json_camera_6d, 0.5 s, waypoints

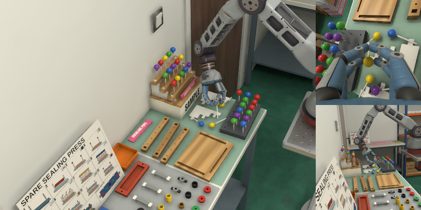R 259 -11 1856, 20 98 0, -88 18 44, 0, tips 18 -5 146, 18 8 146, -18 19 147, -18 -19 147. Base. Camera 1350, -7 -73 -68
{"arm": {"position": [0.259, -0.011, 1.856], "rotation": [-0.430, 0.085, -0.899, -0.881, 0.176, 0.439], "gripper": 0.000, "thumb": [0.018, -0.005, 0.146], "index": [0.018, 0.008, 0.146], "middle": [-0.018, 0.019, 0.147], "ring": [-0.018, -0.019, 0.147]}, "base": [0.000, 0.000, 0.000]}

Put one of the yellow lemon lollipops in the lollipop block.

{"arm": {"position": [0.276, -0.014, 1.836], "rotation": [-0.769, 0.431, -0.472, -0.528, -0.010, 0.849], "gripper": 0.000, "thumb": [0.018, -0.001, 0.145], "index": [0.018, 0.004, 0.144], "middle": [-0.018, 0.015, 0.146], "ring": [-0.018, -0.015, 0.146]}, "base": [0.000, 0.000, 0.000]}
